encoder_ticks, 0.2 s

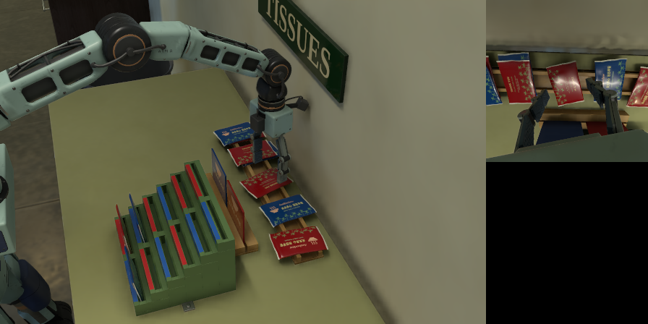R joints -9 68 -3 49 3 63 -10, 696 93 77, 0 0 -100, 29 -96 0, 89. Torso joints 432. Base. Camera 274 -968 971, 25 75 -61, 95 -32 -1
1944,2824,2016,2610,2080,2759,1932,89,432,0,0,2048

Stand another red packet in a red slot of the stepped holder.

1942,2831,2012,2606,2085,2757,1956,89,432,0,0,2048
